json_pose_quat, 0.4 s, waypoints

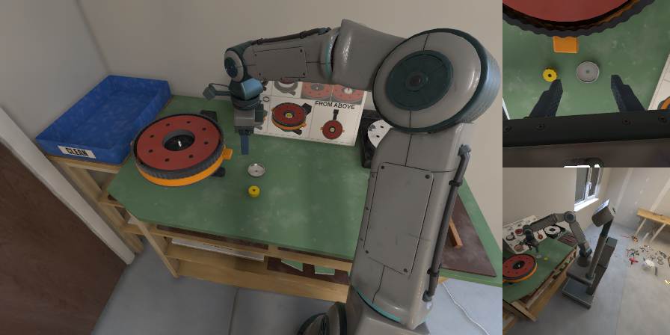R 503 246 132, 0 0 -100, 100 9 0, 67. Base. Head 8 48. Camera 1 161 592, 66 9 -75, 14 -99 0
{"arm": {"position": [0.503, 0.246, 0.132], "rotation": [0.000, -0.674, -0.739, -0.003], "gripper": 0.067}, "base": [0.000, 0.000, 0.000], "head": [0.140, 0.844]}

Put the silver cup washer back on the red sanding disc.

{"arm": {"position": [0.507, 0.216, 0.045], "rotation": [0.000, -0.674, -0.738, -0.002]}}
